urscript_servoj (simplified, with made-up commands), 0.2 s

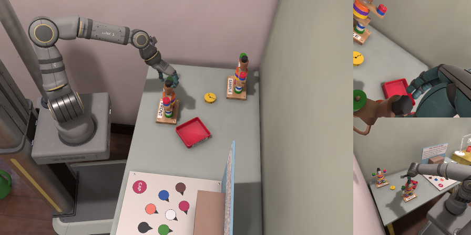R joints 66 -30 87 119 -2 42 60, 428 131 971, 0 0 -100, 83 -55 0, 38, tips 13 14 104, 18 65 105, 4 65 106. Torso joints 507. Base. Camera 399 -717 1961, 4 56 -83, 100 -8 -1
servoj([1.1584, -0.5218, 1.5144, 2.0795, -0.0277, 0.7283, 1.0467])
rq_move(134)
set_thumb([0.013, 0.014, 0.104])
set_index([0.018, 0.065, 0.105])
set_middle([0.004, 0.065, 0.106])
set_torso([0.507])
set_base([0.000, 0.000, 0.0000])

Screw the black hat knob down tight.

servoj([1.0478, -0.4852, 1.3901, 2.0343, -0.0707, 0.8220, 1.0339])
set_thumb([0.013, 0.014, 0.105])
